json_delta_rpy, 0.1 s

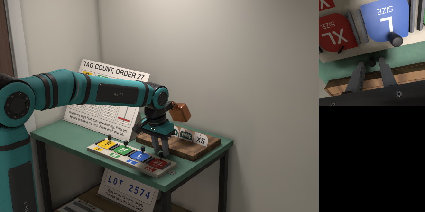R 621 69 23, 16 3 -99, -17 98 0, 30. Camera -355 -1072 786, 60 71 -37, 76 -65 -2

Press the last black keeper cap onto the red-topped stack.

{"arm": {"position": {"x": 0.3, "y": -0.2, "z": -0.7}}}
